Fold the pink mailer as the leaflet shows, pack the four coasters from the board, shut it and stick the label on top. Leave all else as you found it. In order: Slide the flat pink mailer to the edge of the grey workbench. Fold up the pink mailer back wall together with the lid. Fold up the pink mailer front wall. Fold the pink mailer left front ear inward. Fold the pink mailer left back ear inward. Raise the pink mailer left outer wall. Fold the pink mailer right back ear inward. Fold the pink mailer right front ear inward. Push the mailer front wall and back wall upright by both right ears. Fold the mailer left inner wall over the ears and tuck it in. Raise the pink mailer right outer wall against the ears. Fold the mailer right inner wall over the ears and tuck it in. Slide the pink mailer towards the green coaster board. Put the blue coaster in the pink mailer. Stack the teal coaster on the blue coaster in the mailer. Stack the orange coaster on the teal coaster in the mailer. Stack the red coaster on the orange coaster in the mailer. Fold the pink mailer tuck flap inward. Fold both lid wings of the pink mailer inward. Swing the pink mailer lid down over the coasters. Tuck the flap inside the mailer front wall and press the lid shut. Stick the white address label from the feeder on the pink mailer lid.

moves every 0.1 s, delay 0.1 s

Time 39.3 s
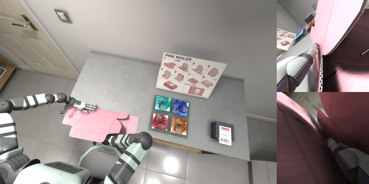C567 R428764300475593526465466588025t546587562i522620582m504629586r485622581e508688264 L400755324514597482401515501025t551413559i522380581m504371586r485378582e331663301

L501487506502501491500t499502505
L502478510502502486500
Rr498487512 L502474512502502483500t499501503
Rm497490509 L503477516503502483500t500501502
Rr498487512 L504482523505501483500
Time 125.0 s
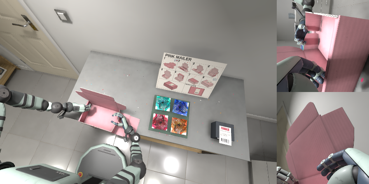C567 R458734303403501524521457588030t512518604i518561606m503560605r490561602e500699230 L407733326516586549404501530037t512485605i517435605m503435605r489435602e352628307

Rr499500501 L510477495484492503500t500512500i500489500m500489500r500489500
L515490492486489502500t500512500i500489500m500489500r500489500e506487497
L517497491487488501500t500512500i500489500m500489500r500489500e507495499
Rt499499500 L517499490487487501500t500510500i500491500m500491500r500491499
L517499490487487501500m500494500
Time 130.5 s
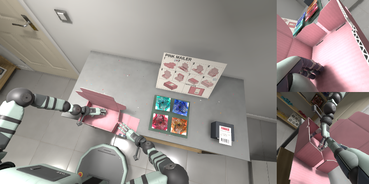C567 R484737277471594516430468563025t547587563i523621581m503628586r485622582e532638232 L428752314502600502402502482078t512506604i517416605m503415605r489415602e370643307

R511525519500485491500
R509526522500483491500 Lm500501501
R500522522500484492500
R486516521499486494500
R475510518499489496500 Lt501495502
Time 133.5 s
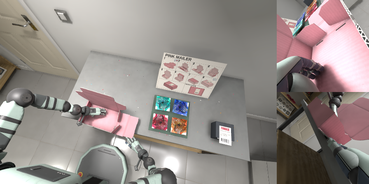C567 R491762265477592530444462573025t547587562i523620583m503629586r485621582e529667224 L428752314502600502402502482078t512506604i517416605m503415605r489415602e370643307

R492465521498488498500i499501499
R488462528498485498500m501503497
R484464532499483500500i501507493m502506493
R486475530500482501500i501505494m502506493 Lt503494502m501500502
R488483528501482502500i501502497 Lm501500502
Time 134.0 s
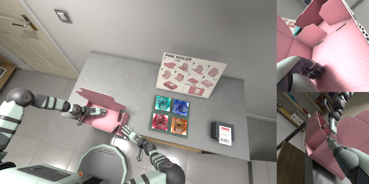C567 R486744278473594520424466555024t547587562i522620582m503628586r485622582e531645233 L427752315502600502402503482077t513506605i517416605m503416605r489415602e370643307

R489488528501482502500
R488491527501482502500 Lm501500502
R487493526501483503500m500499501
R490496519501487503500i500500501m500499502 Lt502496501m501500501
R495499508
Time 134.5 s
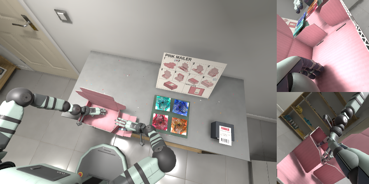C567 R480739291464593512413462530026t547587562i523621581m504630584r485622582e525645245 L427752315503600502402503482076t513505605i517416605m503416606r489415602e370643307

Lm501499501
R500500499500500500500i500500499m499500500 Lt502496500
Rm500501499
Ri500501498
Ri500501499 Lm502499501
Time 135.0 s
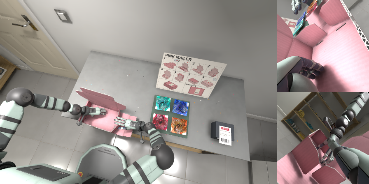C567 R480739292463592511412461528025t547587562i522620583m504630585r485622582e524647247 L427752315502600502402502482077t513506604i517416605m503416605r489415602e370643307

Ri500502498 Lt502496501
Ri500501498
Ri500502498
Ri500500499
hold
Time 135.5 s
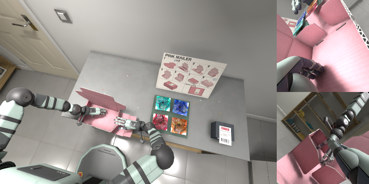C567 R480739292463592511412461528026t547587562i522621581m504630584r485622582e524647247 L427752315502600502402502481077t513506604i517416605m503416605r489415602e370643307

Ri500499501 Lm501498501
R500499498499500499500 Lt501496502
R503499488496502494500
R505498478492504490500
R505497474489505488500
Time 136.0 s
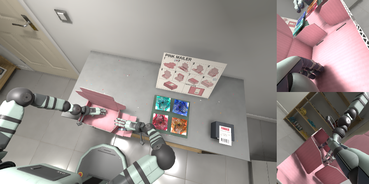C567 R481739288469595508411468531026t547587562i522620581m504630584r485622582e524644247 L427752315502600502402502481077t513506605i517416605m503416605r489415602e370643307

R505498474489505487500
R504499475489505486500
R503502477490505487500 Lt501497501
R502515486492503491500e496501506
R498526497494502495500e494519512 Lm502497501
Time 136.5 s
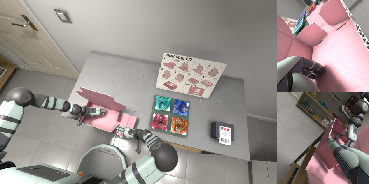C567 R484740275491599491410496544026t547587562i522620582m504630584r485622582e523629248 L427752315502600502402502481077t513505605i517416605m503416605r489415602e370643307

R488517512491503497500 Lt501498500
R478500524486505496500
R472491524484506493500
R470490518485506491500m499499501
R468491509486507491500 Lt501497501
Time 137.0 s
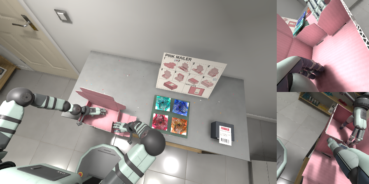C567 R475744282499595469414515549026t547587562i522620582m504630584r485622582e514632259 L427752315502600502402502481077t513506604i517416605m504416605r489415602e370643307

R466491502486508492500m499500500
R468493495488508494500m500499500
R474495492491507496500
R485497494495504499500i501501499
R498499499 Lt501498500
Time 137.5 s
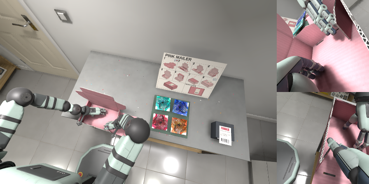C567 R459740281504586449424536555024t547587562i522620582m503628586r485622582e500628269 L427752315502600502402502481077t513505605i517416605m504415605r489415602e370643307

R516502504505496503500m500501500
R529500509510491505500 Lt500499500
R529483507510492505500 Lm501497501
R519467501509495504500
R506471490510501505500e523478474
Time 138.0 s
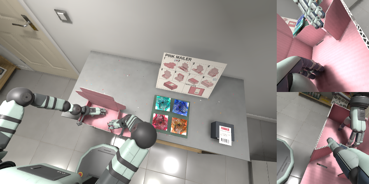C567 R469735284503592460418525551026t547587562i523621581m503629585r485622582e505625265 L427752315502600502402502481077t513506604i517416605m503416605r489415602e370643307

R496485481511506506500e529494471
R490497476512509507500e528506473
R486504476512511508500e526517475
R484507476512511508500
R483508476512511507500 Lm502496501
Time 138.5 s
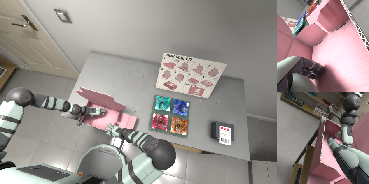C567 R465731273487598482424502565025t547587562i523621581m503629586r485622582e519622250 L427752315502600502402502481077t512506604i517416605m503416605r489415602e370643307

R480513477512511506500
R478521477511512505500
R477530480510511503500e503562493
R477535483508510501500e492566499
R485528494505507500500 Lt501498501
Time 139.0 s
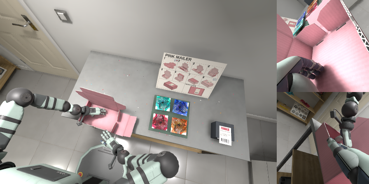C567 R453742262478597506440481578025t547587562i523621581m503629586r485622582e527647240 L427752315502600502402502481077t512506604i517416605m503416605r489415602e370643307

R495516506502504500500
R500506509 Lt501497501
R501503504
R506509495503500502500 Lt501498500
R514518487506500503500r497500500 Lm502496501
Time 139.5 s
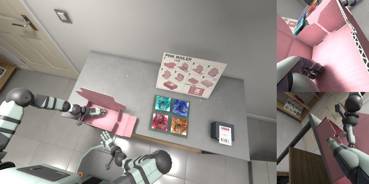C567 R451748264478597511444478580025t547587562i523621581m503629586r488622582e524659242 L427752315502600502402502481077t513505605i517416605m503415605r489415602e370643307

R526526483510501504500
R535531485513501504500
R538535488512501502500
R536537492509501500500
R529531502506501499500
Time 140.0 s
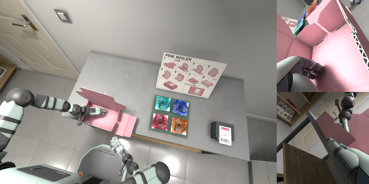C567 R467764257473591530447460574025t547587562i523621581m503629586r485622582e524673230 L427752315502600502402502481077t513506604i517416605m503415605r489415602e370643307

R521521514503502498500 Lt501497501
R514510523501503498500
R508503526500503499500 Lt501496501
R503500519499502499500
R501499508
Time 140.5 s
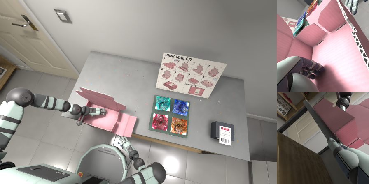C567 R476772266476591535449458575025t547587562i523621581m503629586r485622582e520680228 L427752315502600502402502481077t513505605i517416605m504415605r489415602e370643307

Lt501495501
hold
hold
R501492501499499499500r499501499
R502482501499498499500 Lm501496500
R502476504498497499500m500499501
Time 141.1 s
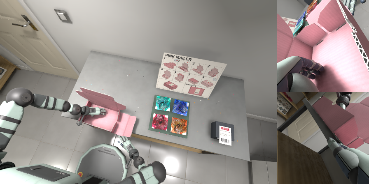C567 R477771267477591534448459575025t547587562i523621581m503629586r486621582e521677230 L427752315502600502402502481077t513505605i517416605m504415605r489415602e370643307

R503474506497495499500r499501498e515468502
R504474512497492499500m500499500r500500499e513466505
R506474519498489499500i498502498m500501498r500499500
R505477523499486499500i498502497
R504481525500484500500m500501499 Lm502497501
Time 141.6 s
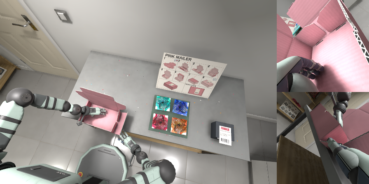C567 R479758271476593527438464570022t547587562i523617585m504627587r485621581e528661233 L427752315501600502402502481077t513505605i517416605m503415605r489415602e370643307

R503486526500482500500i499503496r500500501
R503489525499482500500 Lt501496501
R503491525499483499500i500503497m500503496r500501500
R502492525499483499500i501501499m500504496
R497489524500485500500i501500501m500505495
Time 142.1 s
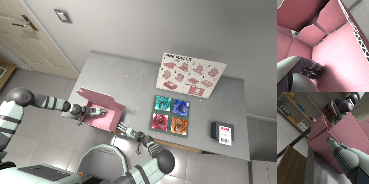C567 R482751284471594517419466547023t547587562i521621581m504625589r485622582e525652244 L427752315501600502402502481077t513505605i517416605m503415605r489415602e370643307

R492483522500489502500m499504496r500499500
R489478520501492503500m499505495
R487477518501494504500 Lm502496502
R490484512501496503500
Rm500502497
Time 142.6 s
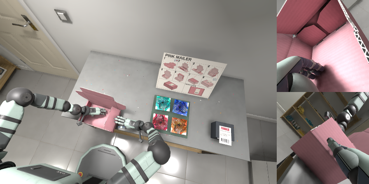C567 R478741295464593512412462530026t547587562i522621581m504631583r485621582e521648251 L427752315501600502402502481077t513505605i517416605m503415605r489415602e370643307

Rm500501498
Rm500501499
R500500500m500499501
Lm501497500
Rt501499500m500498503 Lt500497500
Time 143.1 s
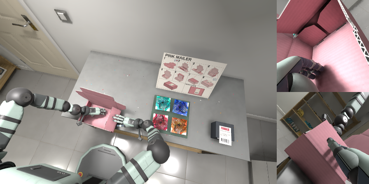C567 R477740296463592512412461528027t547587562i522621581m503632581r485621582e520648252 L427752315502600503402503481077t513505605i517416605m504415606r489415602e370643307

Rt516488505i499499500m500497503r500500501
Rt525462519i498496504m500492507r501498502
Rt513433531i496493506m500486508r503495504
Rt478415530i496493506m500483506r504491505
Rt444418510i498494504m500489502r503495502
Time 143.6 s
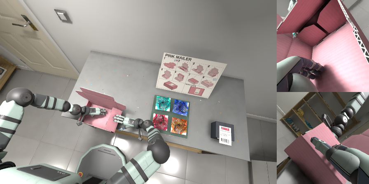C567 R477740296463592512412461528055t570553581i520617585m503624588r486619584e520648252 L427752315502600502402502481077t513506604i517416605m503415605r489415602e370643307

Rt452447497i499496502
Rm500495501r501498501
Rt489490493m500494501 Lt501496501
Rt496497497m500494502r500498501
R499499505503500500500t498510507i500496503m500494504r500495503 Lm502497501
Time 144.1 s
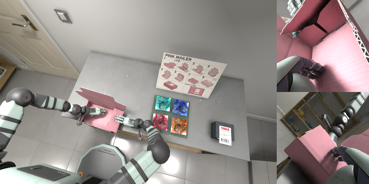C567 R477740296463592512412461528081t515471592i518610590m504612590r490612588e520648251 L427752315502600502402502481077t513506604i517416605m503415605r489415602e370643307

R498497512509499500500t499511508i500493506m500493507r500492506
R497495516514499500500t499509506i500490508m500491508r500490508
R496495517515500500500t499505502i500489508m499489508r500489508
R497495517514500499500i500489507m499488508r500489507
R497495517514499499500t500503502i500489507m499488507r500489506
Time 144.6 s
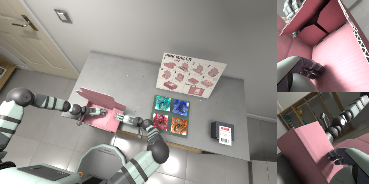C567 R476738302462588528412456520081t513481599i518600598m504601598r490601596e520650251 L427752315502600502402502481077t513506604i517416605m503415605r489415602e370643307

R494497514511499501500t500504502i500489505m500488504r500489504
R492499509506499504500t500505503i500489504m500488502r500489502
R490500505503499505500t500506503i500489502m500489501r500490501
R490500503502498505500t500508503m500494500r500495500
R490500503501499503500t500510502i500494500m500495500r500495500
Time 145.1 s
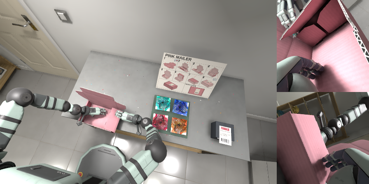C567 R473736309458581541414450510081t512487602i518585605m503582605r490583602e518655252 L427752315502600502402502481077t513505604i517416605m503415605r489415602e370643307

R489500502t500511501i500495500r500496500
R489500502499500499500t500506500
R489500502t500504500m500499500
R489499503499501497500t500503500i500496500m500498500
R489499502498502494500t500510501i500493501m500496500
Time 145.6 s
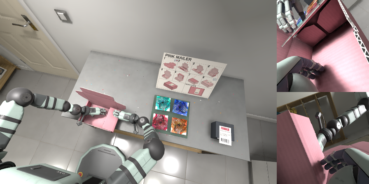C567 R467735310456580541415449509065t513500605i518577605m503577605r490577602e516655255 L427752315502600502402502481077t513506604i517416605m503415605r489415602e370643307

R488498502498502493500t500501500i500500501m500499500 Lm502497502
R489499502498503493500i500502500m500501500
R489500502497503491500i500504499
R490501501496503489500e493481509
R490501501496503489500 Lm501498501
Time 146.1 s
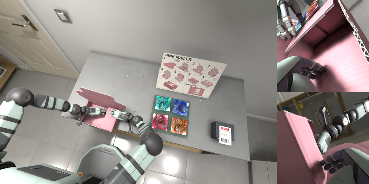C567 R462735311468586540410460515061t512503605i517576605m503576605r490577602e514647259 L427752315502600502402503481077t513505604i517416605m504415606r489415602e370643307

R490501501497504489500
R492501501498503491500
R497501501i501500500
Lm501498500
hold
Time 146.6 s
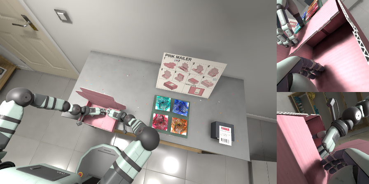C567 R458736312485592536405476522063t512502605i518578605m503577605r490577602e510639263 L427752315502600502402503481077t513505604i517416605m503415606r489415602e370643307

Ri500499501
hold
R499502500499501498500t500502500i500496500m500498500r500498500
R499508500497502493500t500505500i500493500m500494500r500495500
R499514499496504488500t500508500i500490500m500491500r500492500 Lm502498501
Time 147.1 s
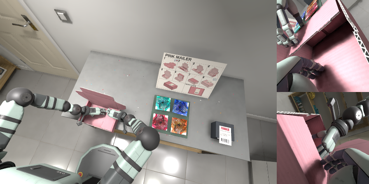C567 R458736312486592536405476522062t512502605i518578605m503576605r490577602e510639263 L427752315501600502402502481077t513506604i517416605m503415605r489415602e370643307

R500516499496504487500t500499500i500489500m500495500
R501515498497503489500i500495500m500495500r500495500
R502513498498503491500t501501500i499500500m500499500r500495500
R503510498498502493500t501509500i500498500m500498500
R503507499
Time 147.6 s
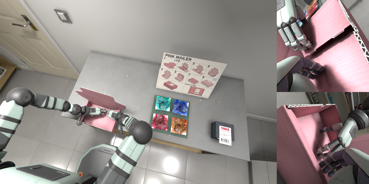C567 R459743311506595531404497529053t512504605i517570605m503568605r490568602e503637268 L427752315501600502402502481077t513505604i517416605m503415605r489415602e370643307

R502505500t500508500i500496500m500498500r500498500
Rt500506500i500495500m500496500r500496500
Rt500506500i500495500m500495500r500495500
R500501500t500505499i500495499
Rt500507499i500494500m500495499r500496500 Lm501499502
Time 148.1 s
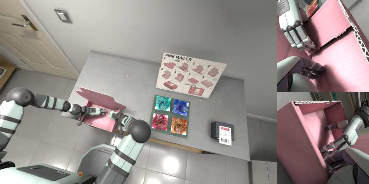C567 R460745311509595529405500530040t513513605i517567605m503565606r490562602e502637269 L427752315501600502402502481077t513505604i517416605m503415605r489415602e370643307

hold
R500500500500501500500t500505499i500496500
Rt501503500i500498500m500498500
R500500500500500500500t501504500
R501500499t501510498i500495499m500497499
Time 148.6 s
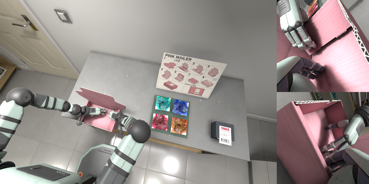C567 R460745311510595529405500531037t513514604i517565606m503562605r490558602e502637269 L427752315502600502402502481077t513505604i517416605m503415605r489415602e370643307

R502500499t501515497i500492498m500496499
R503501499t502515497m500495499
R503500499500499501500t502516497i500491499m500494499r500498500
R503500498501499502500t502516497i500491499m500494499r500497500 Lt500496501
R503500498501500503500t502516496i500490498m500493498r500496500 Lm502498501
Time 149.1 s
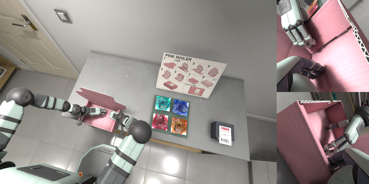C567 R462746310508595530404499530023t513522604i517558605m503557605r490556602e503638268 L427752315502600502402502481077t513506604i517416605m503415606r489415602e370643307

R503499499500500503500t502516496i500490498m500493499r500496500
R502499499500499502500t503516495i500490498m501493499r500496500
R502498499501499501500t503516494i500489497m501492498r500496499
R503497499t503518494i499488497r500495498
Rt502519493i499487496m500491497 Lm501499500
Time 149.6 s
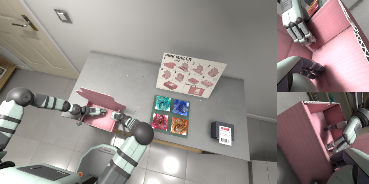C567 R462745310505595531404496528018t513525603i518556605m504555605r490553603e505638267 L427752315502600502402502481077t513505604i517416605m504415605r489415602e370643307

R502497499t502521492i499485495m500489496
R502496500t502522491i499484495
R502497501500501500500t502524491m500489496
R502497501t503525490i500483495m500488496
Rt503526489i500482494
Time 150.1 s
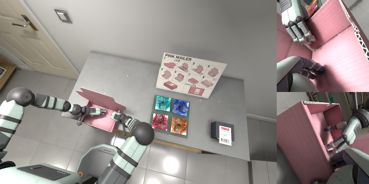C567 R463745309505595530404496528016t513526604i517555605m503554605r490553602e505638267 L427752314501600502402502482077t513505604i517416605m504415605r489415602e370642307

Lm500499502
hold
Lm500500502
Rt502527488i499482493m501487495
hold
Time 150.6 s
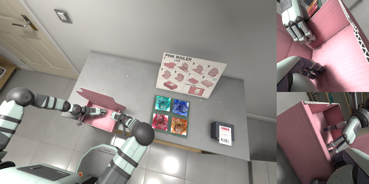C567 R463745309505595530404496529010t514528603i517551605m503550605r490551601e505638267 L427752314502600502402502482077t512505604i517416605m504415605r489415602e370643307

Lm500500501
Rt502526488m500491496r500498500
Ri500488495m500491496
hold
Rr500498500
R498497501502500500500t502523489i500489496
R498498500508501497500t502521490i500490496m501492496
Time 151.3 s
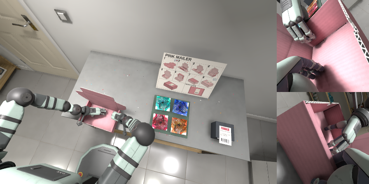C567 R464745309505595531404496529004t514531603i517547604m502547605r490548601e505638267 L428752314502600502402502482077t512506604i517416605m503415605r489415602e370643307

R498500498513501494500t501520491i499491496r500498499 Lt501496500
R498501497515501493500t501520492i499492497m501493497
R499501497516501493500t501519492 Lt501496501
R499502497516502493500
R500504497514502493500t500518492i499493497
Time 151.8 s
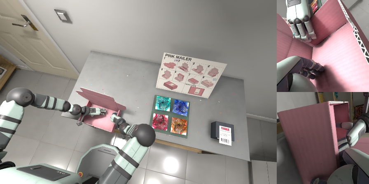C567 R464745309516583553405499530004t514530604i518547604m503548605r489548601e506641266 L427752314502600502402502482077t512505604i517416605m503415605r489415602e370643307

R500505497508501496500t500517493
R501507498
R501508499i500493498e501510498 Lt502497501
R501509499m501492496
hold
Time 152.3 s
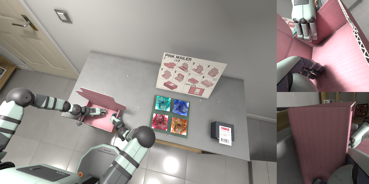C567 R464746309520576561405500532004t511531603i517547604m503548605r489548601e507647265 L427752314501600502402502482077t512505605i517416605m503415605r489415602e370643307

Lt502497500
Rt504517494i500492497
hold
R501508499t504516494i499493497 Lm500501502
R502511499t504514495i499495498
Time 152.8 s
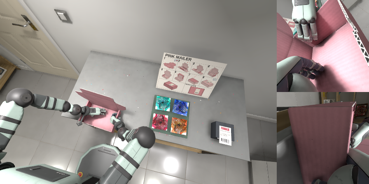C567 R464747309520576562405500532004t511530603i518547604m503547605r489548601e507648265 L427752314502600502402502482077t512505604i517416605m503415605r489415602e370643307

R502514498t504513496m501494497
R502516498t504512496i500496499
R503516498t504513495i500495498m501496498r500500501 Lt503497501m501502501
R503515498
Rt504513496m500496499
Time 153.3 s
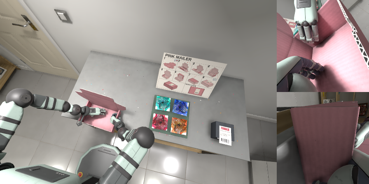C567 R463748309520577561405499532005t509529603i517546604m504547604r489548602e506649265 L427752314502600502402502482077t512505604i517416605m503414606r489415602e370643307

Ri500496499r500498499
hold
Lm501503501
hold
R504512498t503509498i500497499m500498499r500499500
R503506498t501503500i500499500m500499500r500499500 Lt503497501
R503500498t500499500i500501500m500501500r500501500
R503494499 Lm500503501
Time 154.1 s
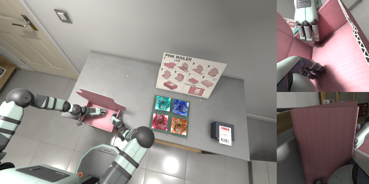C567 R463748309520577560405500532006t509529604i517547604m503547605r489548602e506648265 L427752314502600502402502482077t513505604i517416605m504415605r489415602e370643307

R502489499t500499499i500500499m500500499r500501500
R501491499i500500499m500500499r500501500
Rt500496500i500502500m500502499r500503500
Rt501493500i500508500m500509499r500508500
Rt502493501i500510501m501511500r500509500
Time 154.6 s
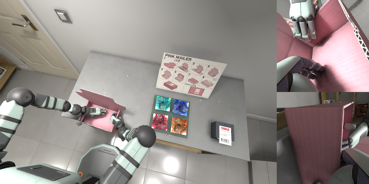C567 R464745309520577561405501531013t509526603i517551605m503551605r489551602e507645265 L428752315502600502402502482077t513506604i517416605m504415605r489415602e370643307

Rt503496501m501508500
Ri500502501m500502501
R500496500499500500500t501498500i501501500m500501500r500502500
R500480501493500502500t501496500i501503500m500502500r500504500
R500465502487500504500 Lm499502502
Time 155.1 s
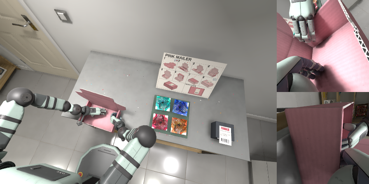C567 R464744309520577560405501531027t512520604i517559606m503560605r489560602e507644265 L428752315502600502402502482078t513506604i517416605m504416605r489415602e370643307

R501458501485500505500i500502500e503447492
R501462500486500504500 Lt502496501
R501478500491500503500
R500493501
hold
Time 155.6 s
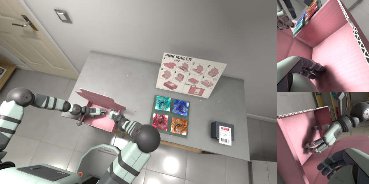C567 R464727308514590542405500531033t513517604i518562605m503562605r489563602e508622262 L428752314502600502402502482077t512506604i517416605m503415605r489415602e370643307

Lm500502501
R501498500500501501500t500498500i500502500m500502500r501502500 L498510498
R504488499498505506500t500494500i500506500m500506500r501505500 L511510498499498502500
R507479498496509512500t500491500i500509500m500509500r500508500 L524510498499497502500e518513496
R510475497495511515500t500489500i500510500m500510500r500510500 L532510498499497502500m500495502e521516495
